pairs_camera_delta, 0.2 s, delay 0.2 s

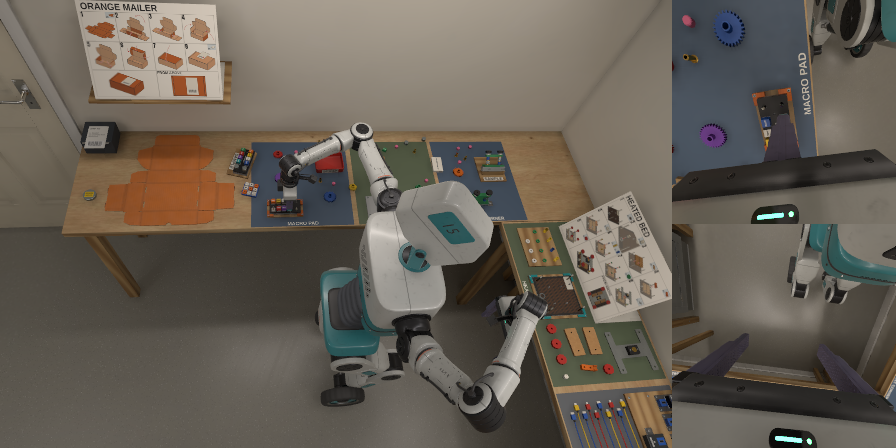R 474 341 1406, -10 50 86, -9 -86 50, 128. L -183 -71 1821, -9 51 86, 8 86 -50, 0. Base. Camera 2394, 10 -51 -86

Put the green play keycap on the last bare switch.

R: position x=+0 y=-1 z=-1 rotation rx=+0.0 ry=+0.1 rz=+0.0 | L: position x=+8 y=-16 z=-15 rotation rx=-0.1 ry=-0.2 rz=+0.1 grip=+26 | base forward=+0 left=+0 turn_left=+0.0
